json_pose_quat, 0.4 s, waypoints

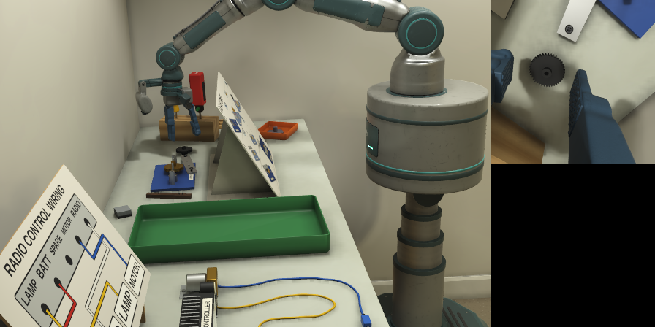R 757 -93 69, 4 2 -100, 93 36 4, 64. Base. Camera 548 1839 657, 0 -94 -34, -100 2 -5
{"arm": {"position": [0.757, -0.093, 0.069], "rotation": [0.011, 0.566, 0.824, 0.019], "gripper": 0.064}, "base": [0.000, 0.000, 0.000]}

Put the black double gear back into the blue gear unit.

{"arm": {"position": [0.760, -0.105, 0.045], "rotation": [0.014, 0.555, 0.832, 0.017]}, "base": [0.000, -0.001, 0.000]}
